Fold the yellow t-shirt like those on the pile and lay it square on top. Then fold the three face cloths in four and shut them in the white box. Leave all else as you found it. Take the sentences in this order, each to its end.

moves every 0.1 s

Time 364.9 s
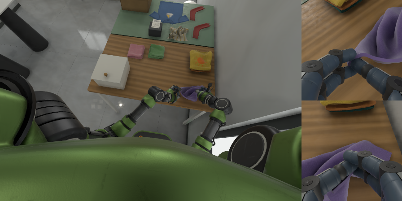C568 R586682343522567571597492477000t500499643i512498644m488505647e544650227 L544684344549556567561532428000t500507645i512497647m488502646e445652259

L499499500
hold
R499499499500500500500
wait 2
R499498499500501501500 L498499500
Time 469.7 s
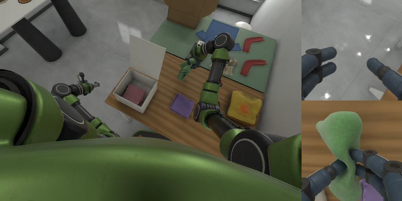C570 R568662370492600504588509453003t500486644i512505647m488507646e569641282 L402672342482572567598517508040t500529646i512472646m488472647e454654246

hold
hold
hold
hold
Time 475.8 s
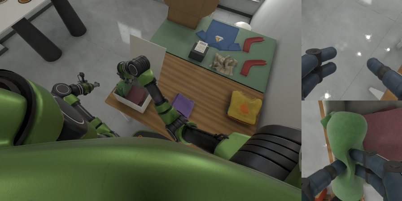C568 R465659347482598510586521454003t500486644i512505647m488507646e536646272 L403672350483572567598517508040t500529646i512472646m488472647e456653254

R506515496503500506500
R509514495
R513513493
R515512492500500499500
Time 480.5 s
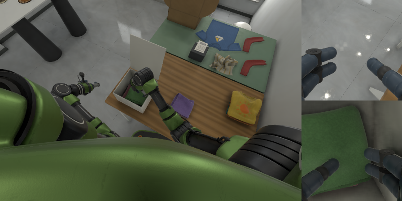C568 R486684337515599492587483454033t500475645i512524646m488524646e542649266 L403672350483572567598517508040t500529646i512472646m488472647e455653254

R502497498498500496500
hold
R501499499
hold
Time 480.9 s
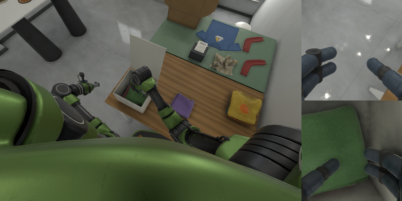C568 R487683337518598490586479454032t500475645i512524646m488524646e541649267 L403672350483572567598517508040t500529646i512472646m488472647e456653254

hold
hold
R501496499t500497500i500502500m500502500
R501492499501500501500
R501484499501500502500
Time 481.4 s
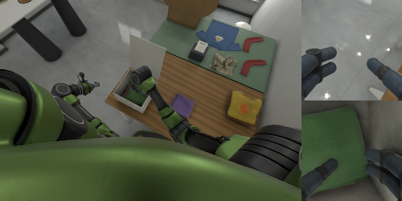C568 R487682337518598491586480454036t500473645i512526646m488526646e541649267 L403672350483572567598517508040t500529646i512472646m488472647e455653254

R503477498502500503500
R507468497503500505500
R512463496504500506500
R521463494506499506500
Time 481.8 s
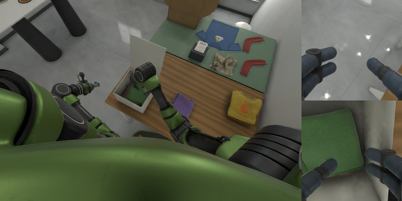C568 R489671336512599495587487453037t500472645i512526646m488526646e542649266 L403672350483572567598517508040t500529646i512472646m488472647e456653254

R530467493507500506500
R536478491506500506500
R540488490505500506500
R542496489504499505500
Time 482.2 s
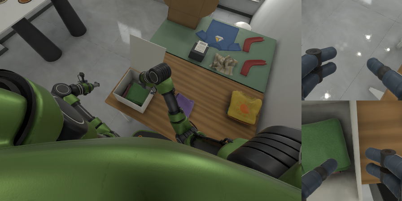C570 R500664326504600502588498453037t500472645i512526646m488526646e548652253 L402672343483572567598517508040t500529646i512472646m488472647e454654247

R544499488504499505500
R546500488504500505500
R546500487503500505500
R545501487503500504500
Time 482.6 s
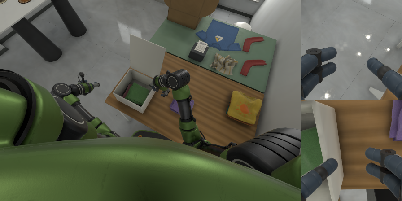C570 R515664323497600507588506454037t500472645i512526646m488526646e555654242 L402672343483572567598517508040t500529646i512472646m488472647e454654247

R544502487502500504500
R543505488501500503500
R543508488500500503500
R543511488500500502500
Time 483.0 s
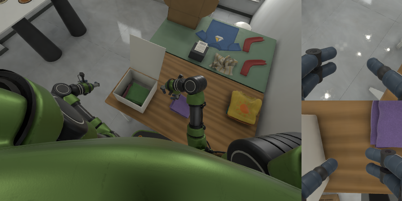C570 R531666319493599508588510454037t500472645i512526646m488526646e558654232 L402672343483572567598517508040t500529646i512472646m488472647e454654247

R542514488500500503500
R541517488
R541519488501500503500
R540519487
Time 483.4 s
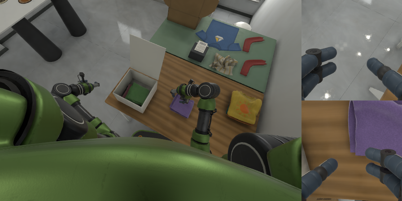C570 R545672315489599509588514454037t500472645i512526646m488526646e556654224 L402672343483572567598517508040t500529646i512472646m488472647e454654247

R539520487500500503500
R537520488500500502500
R536522488500500502500
R535524489500500502500
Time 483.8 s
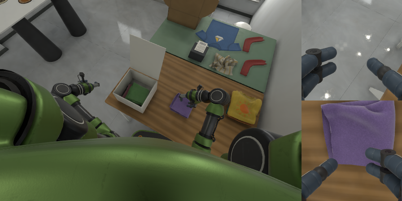C570 R558680311485598509587517454037t500472645i512526646m488526646e552653221 L402672343483572567598517508040t500529646i512472646m488472647e454654247

R534526489
R529525490500500501500
R523521491500500501500
R516515494
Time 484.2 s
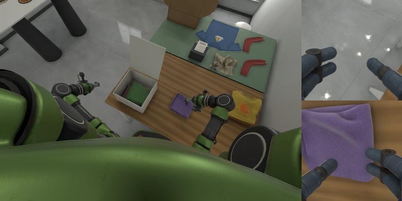C570 R568688308483598509587519454037t500472645i512526646m488526646e549653221 L402672343483572567598517508040t500529646i512472646m488472647e454654247

R511509496
R506504498
R502502498
hold
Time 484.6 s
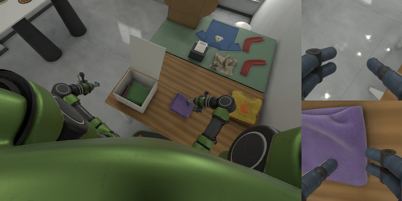C570 R570690307483598509587519454037t500472645i512526646m488526646e549653222 L402672343482572567598517508040t500529646i512472646m488472647e454654247

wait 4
R500500499
R500502499
R501505499
R501509499
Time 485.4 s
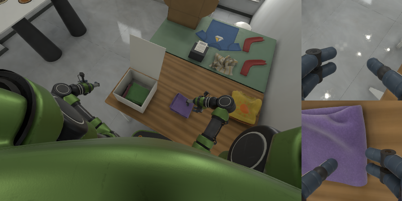C570 R570691307483598509587519454037t500472645i512526646m488526646e549653222 L402672343482572567598517508040t500529646i512472646m488472647e454654247

R501512498500500501500
R500515498
R500516498
R500516499
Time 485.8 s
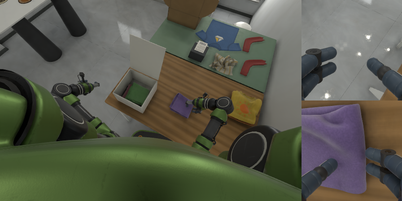C570 R570696307482598509587520454037t500472645i512526646m488526646e548653222 L402672343482572567598517508040t500529646i512472646m488472647e454654247

R500515499
R500512499501500500500
R500508499
R500505499
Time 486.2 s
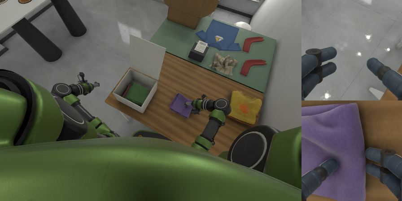C570 R570700307482598509587520454037t500472645i512526646m488526646e548653221 L402672343482572567598517508040t500529646i512472646m488472647e454654247

hold
hold
hold
R499501500t500504500i500496500m500496500
R498501501499500499500
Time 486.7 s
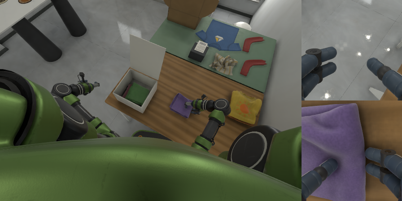C570 R570701307482598510587520454036t500473645i512526646m488526646e548653221 L402672343482572567598517508040t500529646i512472646m488472647e454654247

R497501501t500504500
R497500501500500500500t500504500i500496500m500496500
R497500501501500501500t500504500i500496500m500496500
R497500501501500502500t500504500i500496500m500496500
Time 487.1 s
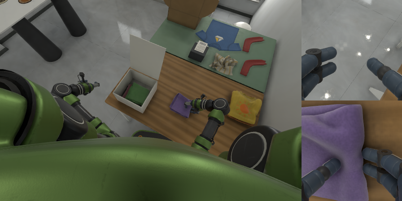C570 R569701307482598510587520454027t500477645i512521646m488521646e548653221 L402672343482572567598517508040t500529646i512472646m488472647e454654247

R497501501501500502500t500504500i500496500m500496500
R497501501502500503500t500504500i500496500m500496500
R497501501502500504500t500504500i500496500m500496500
R497501501502500504500t500504500i500495500m500495500
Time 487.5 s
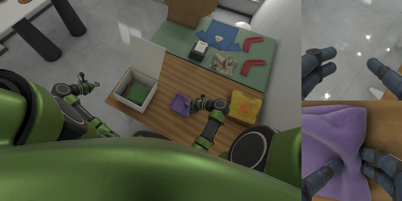C570 R568701308479597512586524455020t500481645i512518647m488518647e548653221 L402672343482572567598517508040t500529646i512472646m488472647e454654247

R497500501502500504500t500504500i500495500m500495500
R497500501502500504500i500495500m500495500
Rt500502501i500494500m500494500
Rt500499500i500493499m500494499
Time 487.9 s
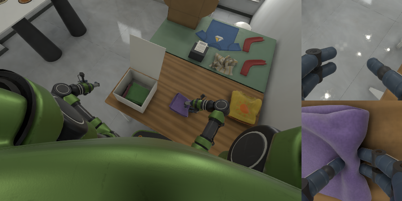C570 R567701309474596514584529455017t500482646i512516648m488516647e548653222 L402672343482572567598517508040t500529646i512472646m488472647e454654247

Ri500493499m500493499
Rt500501499i500492499m500493499
Ri500493499m500493499
Rt500502499i500493499m500493499
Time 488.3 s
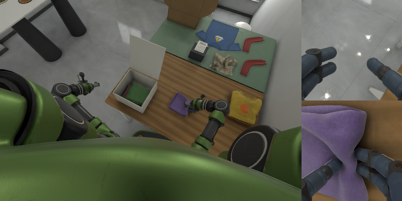C570 R567701309474596514584529455016t500479646i512511648m488512648e548653222 L402672343482572567598517508040t500529646i512472646m488472647e454654247

Ri500492499m500493499
Ri500492499m500492499
Rt500502500i500491499m500492499
Rt500502499i500496498m500492498
